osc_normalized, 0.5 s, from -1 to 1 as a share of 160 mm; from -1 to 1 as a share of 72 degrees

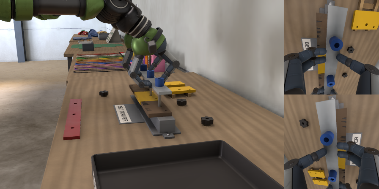R 479 -119 98, 17 0 -99, -99 -1 -17, 22, tips 0 -19 128, 12 20 130, -12 20 130. L 478 36 99, 17 -1 -99, 99 1 17, 22, tips 0 19 128, 12 -20 130, -12 -20 130. Base. Camera 307 -892 280, 16 95 -25, 98 -17 -1

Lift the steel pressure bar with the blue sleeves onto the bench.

[-0.359, -0.002, 0.148, 0.000, 0.000, 0.000, 0.89, 0.000, 0.000, 0.000, 0.000, 0.000, 0.000, 0.000, 0.000, 0.000, -0.361, -0.008, 0.154, 0.000, 0.000, 0.000, 0.88, 0.000, 0.000, 0.000, 0.000, 0.000, 0.000, 0.000, 0.000, 0.000, 0.000, 0.000, 0.000]
